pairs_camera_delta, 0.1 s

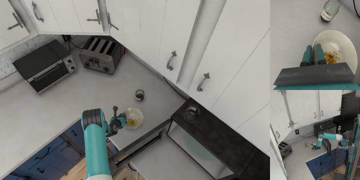R -81 179 1236, 33 -31 89, 91 -16 -39, 14. Camera 1205, -2 -54 -84

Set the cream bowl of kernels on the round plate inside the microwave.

position x=+0 y=-3 z=-5 rotation rx=+0.0 ry=+0.3 rz=-0.2 grip=-14
